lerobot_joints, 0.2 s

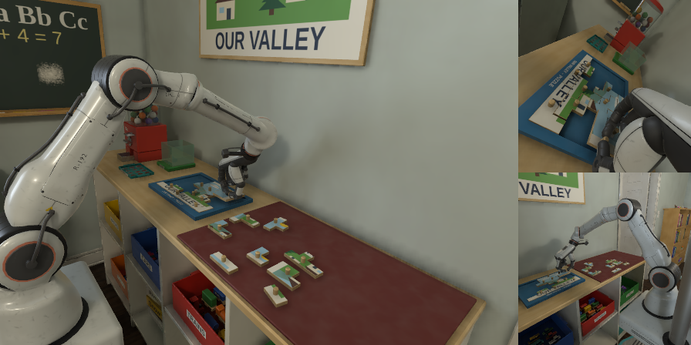R joints -3 30 86 20 76 -121, 653 170 29, 1 0 -100, 10 99 0, 0, tips 25 52 154, 26 80 156, 9 64 89, -15 61 79, -31 59 72. Torso joints 355. Base. Camera 50 -639 479, 63 70 -33, 75 -65 5
{"j1.pos": -3.2, "j2.pos": 30.0, "j3.pos": 85.5, "j4.pos": 20.3, "j5.pos": 75.5, "j6.pos": -120.8, "grip.pos": 0, "thumb_x.pos": 25.2, "thumb_y.pos": 51.9, "thumb_z.pos": 153.8, "index_x.pos": 26.2, "index_y.pos": 80.0, "index_z.pos": 156.1, "middle_x.pos": 9.2, "middle_y.pos": 64.0, "middle_z.pos": 89.2, "ring_x.pos": -14.6, "ring_y.pos": 60.6, "ring_z.pos": 79.3, "little_x.pos": -31.1, "little_y.pos": 59.4, "little_z.pos": 72.4, "t1.pos": 355.1, "forward.pos": 0.0, "left.pos": 0.0, "turn_left.pos": 0.0}

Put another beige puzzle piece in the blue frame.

{"j1.pos": -1.8, "j2.pos": 29.3, "j3.pos": 87.8, "j4.pos": 25.1, "j5.pos": 75.2, "j6.pos": -126.8, "grip.pos": 0, "thumb_x.pos": 25.4, "thumb_y.pos": 56.2, "thumb_z.pos": 152.4, "index_x.pos": 26.8, "index_y.pos": 75.5, "index_z.pos": 153.8, "middle_x.pos": 9.2, "middle_y.pos": 63.6, "middle_z.pos": 89.2, "ring_x.pos": -14.6, "ring_y.pos": 60.8, "ring_z.pos": 79.0, "little_x.pos": -30.4, "little_y.pos": 59.3, "little_z.pos": 72.5, "t1.pos": 355.1, "forward.pos": -0.1, "left.pos": 0.0, "turn_left.pos": 0.0}
